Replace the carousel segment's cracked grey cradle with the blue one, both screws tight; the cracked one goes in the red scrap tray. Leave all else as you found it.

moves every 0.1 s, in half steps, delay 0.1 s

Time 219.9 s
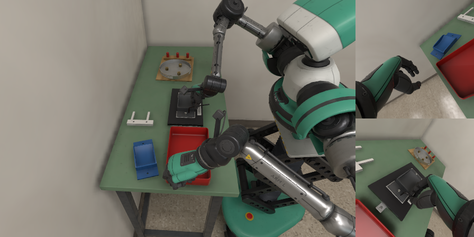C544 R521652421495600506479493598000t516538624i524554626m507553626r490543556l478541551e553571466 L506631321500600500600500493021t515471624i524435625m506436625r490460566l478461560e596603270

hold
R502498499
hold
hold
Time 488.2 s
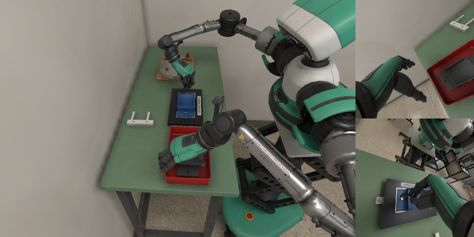C544 R513651455499600499590500457000t516538624i525553626m507554625r490543556l478542551e562595501 L507631335500600500600500493096t515510624i521398625m504396625r488396621l472398604e588603272

R505506497504474498500
R503502501
hold
hold
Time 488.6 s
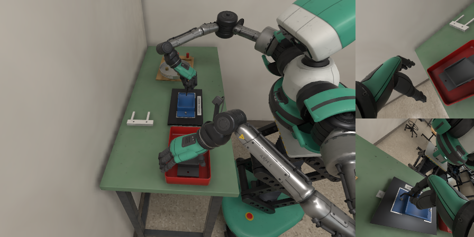C544 R515652454500600500598500480000t516538624i525553626m507554625r490543556l478542551e559595497 L507631335500600500600500493096t515510624i521398625m504396625r488396621l472398604e588603272

hold
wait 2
R490508489499504489500
R481516483498508479500
R481518485499508480500
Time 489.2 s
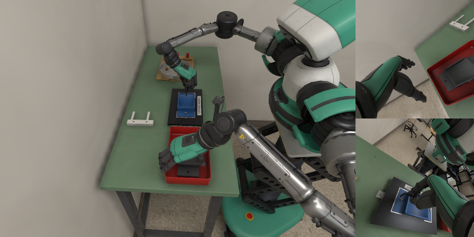C544 R514652454503600500598497478000t516538624i525553626m507554625r490543556l478542551e558596496 L507631335500600500600500493096t515510624i521398625m504396625r488396621l472398604e588603272

R489510492501504488500
hold
R502500499
hold
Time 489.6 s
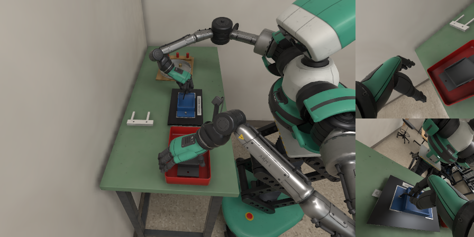C544 R512655452513599500596487475000t516538624i525553626m507554625r490543556l478542551e553599489 L506631335500600500600500493096t515510624i521398625m504396625r488396621l472398604e588603272

hold
Rt504515495i497491496
hold
hold
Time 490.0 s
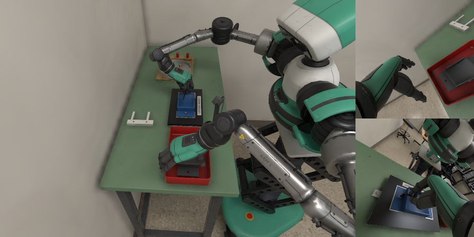C544 R512655451513599500596487475000t516538624i525553626m507554625r490543556l478542551e553599490 L507631335500600500600500493096t515510624i521398625m504396625r488396621l472398604e588603272

hold
hold
R502500499
R501502497
R501504497
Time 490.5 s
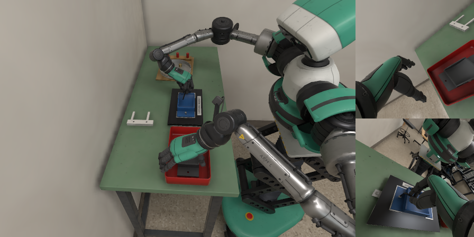C544 R512655451513599500596487475000t516538624i524553626m507554625r490543556l478542551e553599490 L507631335500600500600500493096t515510624i521398625m504396625r488396621l472398604e588603272

hold
R502502499500496500500
R502502499500492500500t502516494
R500502500500500500500
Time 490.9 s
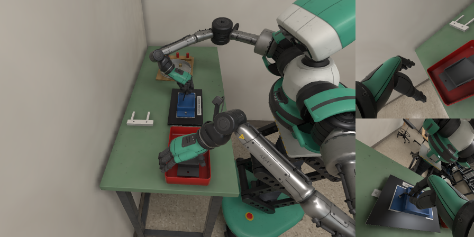C544 R512656451513599500596487476000t516538624i524553626m507554625r490543556l478542551e553599489 L507631335500600500600500493096t515510624i521398625m504396625r488396621l472398604e588603272

R499500503500508500500
R501500502500496500500
R504502500500482500500e496494491
R502502499500498500500
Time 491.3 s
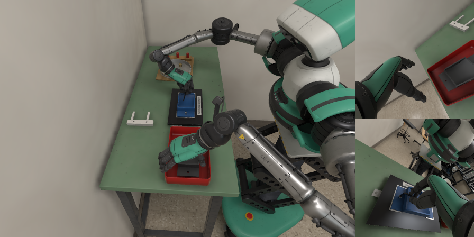C544 R512656451513599500596487477000t516538624i524553626m507554625r490543556l478542551e553600489 L507631335500600500600500493096t515510624i521398625m504396625r488396621l472398604e588603272

R496500502500518500500
R499502503500506500500
R503502501498486501500
R502502499500494500500
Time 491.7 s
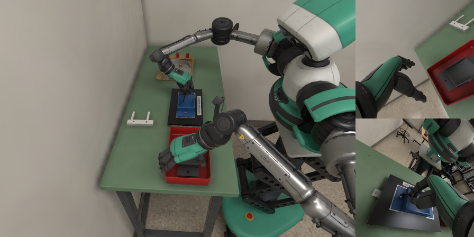C544 R512656451513599500596487476000t516538624i524552626m507554625r490543556l478542551e553599489 L507631335500600500600500493096t515510624i521398625m504396625r488396621l472398604e588603272

R498500501500512500500
R495498503500524500500
R493498503500526500500e507494510
R496500502500516500500e505494506
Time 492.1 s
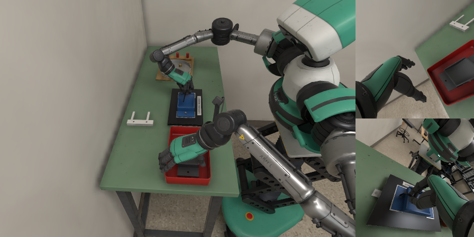C544 R512656451513599500595487471000t516538624i524552625m507554625r490543556l478542551e553600490 L507631335500600500600500493096t515510624i521398625m504396625r488396621l472398604e588603272

hold
hold
hold
hold
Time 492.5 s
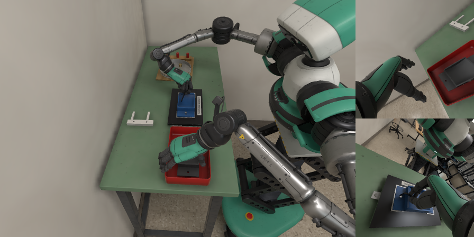C544 R511656452513599499593488464000t516538624i524552626m507554625r490543556l478542551e554599491 L507631335500600500600500493096t515510624i521398625m504396625r488396621l472398604e588603272

hold
R500498500
R500496500
R500492500
R503490501
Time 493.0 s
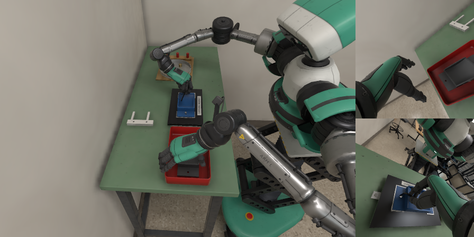C544 R511656452513599499593488464000t516538624i524553626m507554625r490543556l478542551e554599491 L507631335500600500600500493096t515510624i521398625m504396625r488396621l472398604e588603272

R503488501
R504484503498498501500
R504482505498494501500
R511488508500490500500
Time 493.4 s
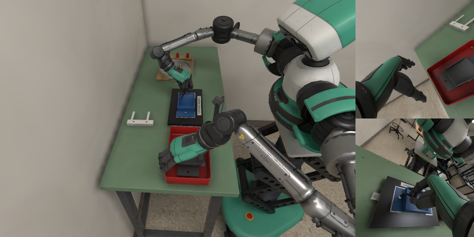C544 R511653452513599499593488465000t516538624i524553626m507554625r490543556l478542551e555598491 L507631335500600500600500493096t515510624i521398625m504396625r488396621l472398604e588603272

R513492509502486499500
R511496508502488499500i498492497m498492496
R507498505500492500500
hold
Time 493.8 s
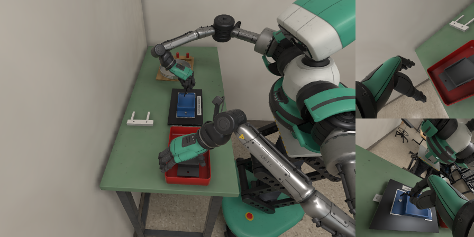C544 R514652454513599500595488473000t516538624i524553626m507554625r490543556l478542551e555597493 L507631335500600500600500493096t515510624i521398625m504396625r488396621l472398604e588603272

hold
hold
hold
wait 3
R495510494499498503500
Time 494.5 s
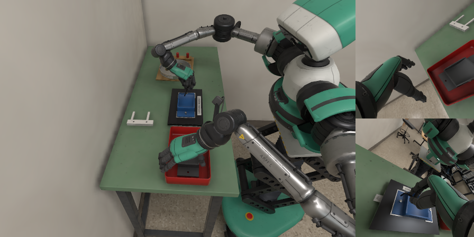C544 R514652454513599500596487474000t516538624i525553626m505553625r490543556l478542551e555597493 L507631335500600500600500493096t515510624i521398625m504396625r488396621l472398604e588603272

R487520486500496504500
R489516487499496503500
R494508492
R496504497501498502500
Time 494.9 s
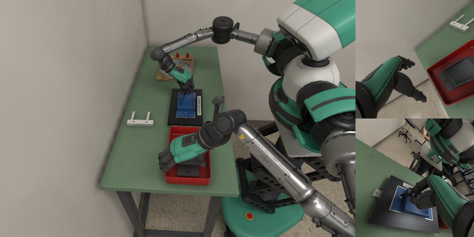C544 R512655452511599500597489477000t516538624i525553626m505553625r490543556l478542551e554598491 L506631335500600500600500493096t515510624i521398625m504396625r488396621l472398604e588603272

R500500500
hold
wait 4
R501502497
R503504496
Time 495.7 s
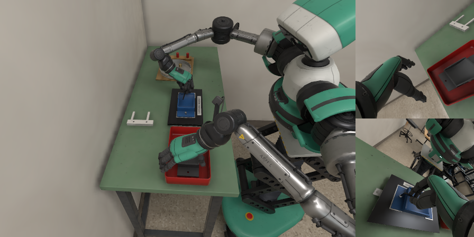C544 R512655452511599500597490477000t516538624i525553626m505553625r490543556l478542551e554599490 L507631335500600500600500493096t515510624i521398625m504396625r488396621l472398604e588603272

hold
R502502499500504500500t501516494i497491496
R498502501499514498500
R493500503499526498500e507498510
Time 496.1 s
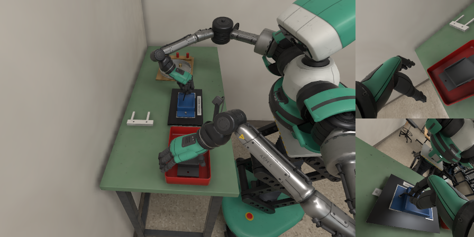C544 R512656451511599500597490476000t516538624i524553626m505553625r490543556l478542551e554599490 L507631335500600500600500493096t515510624i521398625m504396625r488396621l472398604e588603272

R489500505500540500500e511496517
R490500507500550500500e521500530
R490498507498554501500e524504535
R489498510498554501500e527506538
